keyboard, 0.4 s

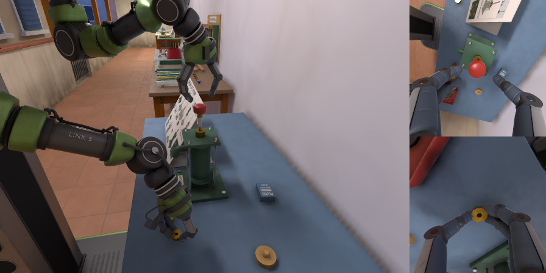R -67 495 359, 0 100 0, -87 0 50, 18, tips 0 -17 143, 12 18 146, -12 18 145. L -11 191 596, 0 100 0, 90 0 43, 55, tips 0 36 145, 12 -36 146, -12 -35 146. Base. Camera 1259, 1 49 87, 100 -1 0

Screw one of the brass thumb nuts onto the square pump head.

R> d42 r56 w20 e3 x15 L> a40 f25 w44 q6 x10 thumb 0 -6 0 index 0 5 0 middle 0 6 0
